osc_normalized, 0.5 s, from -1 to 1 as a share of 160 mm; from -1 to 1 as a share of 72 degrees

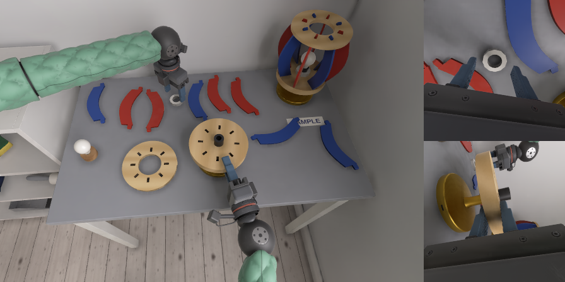R 685 117 88, 62 79 0, 0 0 100, 22. L 838 423 44, 0 -1 -100, -11 -99 1, 64. Base. Camera 425 -6 697, 42 28 -86, 55 -84 0

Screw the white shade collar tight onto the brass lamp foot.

[0.000, 0.000, 0.000, 0.000, 0.000, 0.000, 1.00, 0.002, -0.007, -0.067, 0.007, -0.005, -0.007, -0.16, 0.000, 0.000, 0.000]
